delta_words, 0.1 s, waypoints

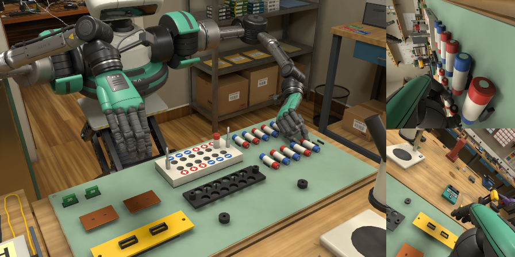R -130 384 657, 0 100 0, 52 0 -86, 96, tips 15 -12 123, 21 106 124, 4 106 125, -13 107 122, -28 104 102. L 300 571 945, 45 61 -65, 82 0 57, 10, tips 15 -28 125, 16 -64 125, 6 -43 74, -10 -40 66, -22 -39 59. Base. Camera 1475, -1 49 87, 100 3 0

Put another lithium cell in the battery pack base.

R right 0t500500500 L near 1 tipaway 0 close 7t500494500i500503501m500500500r500500500l500500500 B500500500
